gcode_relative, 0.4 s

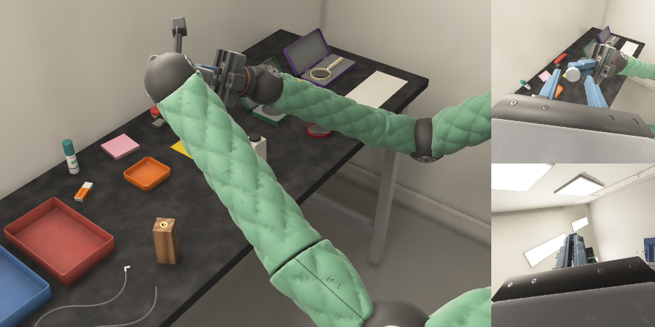R 849 -413 382, 77 43 47, 30 41 -86, 6. L 854 -373 405, -8 -89 -45, -94 21 -26, 46. Camera 823 631 986, -6 -77 -63, -99 10 -3

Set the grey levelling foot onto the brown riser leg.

T1 G91 G1 X-0.1 Y-0.2 Z0.0 A0.0 B0.0 C0.0 S0.0
T2 G91 G1 X-0.2 Y-9.0 Z-3.9
